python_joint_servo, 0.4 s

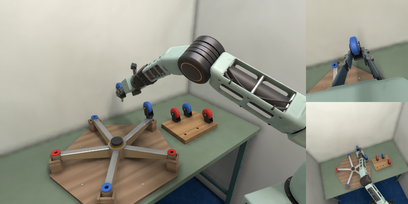R joints -43 63 -37 67 92 14 118, 823 322 207, 78 25 -58, 30 -95 0, 33. Torso joints 355. Base. Camera -143 488 647, 84 -29 -46, -32 -95 1
arm.servo_j([-0.752, 1.091, -0.649, 1.174, 1.611, 0.239, 2.059])
arm.gripper.move(0.033)
torso.move(0.355)
base.move(0.000, 0.000, 0.000)

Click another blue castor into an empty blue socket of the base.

arm.servo_j([-0.874, 1.252, -0.812, 0.954, 1.336, 0.292, 2.561])
arm.gripper.move(0.000)
